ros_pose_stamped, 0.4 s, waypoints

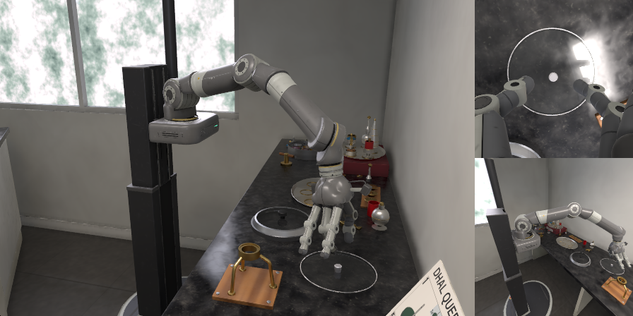R 730 -454 96, 21 -15 -97, -44 -90 4, 59, tips 0 -42 176, 30 122 160, 0 40 179, -30 125 157. Base. Camera 764 -1422 604, -30 91 -29, 95 31 -1
pose: {position: {x: 0.7300, y: -0.4538, z: 0.0955}, orientation: {x: 0.967, y: -0.221, z: 0.118, w: 0.050}}
gripper: {position: 0.0587}
thumb: {thumb_x: 0.0000, thumb_y: -0.0420, thumb_z: 0.1760}
index: {index_x: 0.0303, index_y: 0.1217, index_z: 0.1597}
middle: {middle_x: 0.0000, middle_y: 0.0400, middle_z: 0.1786}
ring: {ring_x: -0.0303, ring_y: 0.1246, ring_z: 0.1566}
base: {forward: 0.0000, left: 0.0000, turn_left: 0.000}

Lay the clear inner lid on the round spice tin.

pose: {position: {x: 0.7310, y: -0.4576, z: 0.0892}, orientation: {x: 0.966, y: -0.222, z: 0.123, w: 0.053}}
gripper: {position: 0.0592}
thumb: {thumb_x: 0.0000, thumb_y: -0.0421, thumb_z: 0.1760}
index: {index_x: 0.0303, index_y: 0.1253, index_z: 0.1562}
middle: {middle_x: 0.0000, middle_y: 0.0395, middle_z: 0.1786}
ring: {ring_x: -0.0303, ring_y: 0.1246, ring_z: 0.1565}
base: {forward: 0.0001, left: 0.0000, turn_left: 0.000}
